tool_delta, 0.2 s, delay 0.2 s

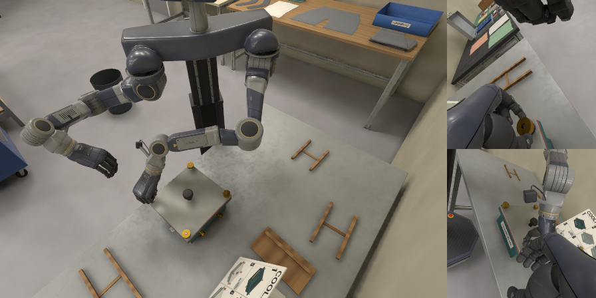R -468 675 498, -1 100 0, 100 1 -4, 40, tips 15 19 124, 21 74 126, 4 74 125, -13 75 122, -28 76 109. L -326 785 436, 0 100 0, 62 0 79, 13, tips 13 -27 124, 16 -64 126, 7 -44 69, -10 -42 62, -21 -41 56. Base. Camera 916, -4 76 65, 100 5 0

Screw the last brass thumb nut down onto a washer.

R500500500500500500501t500500500i500499500m500500500r500500500l500500500 L500500500500500500487t494485498i506515496m500500500r500500499l500500500
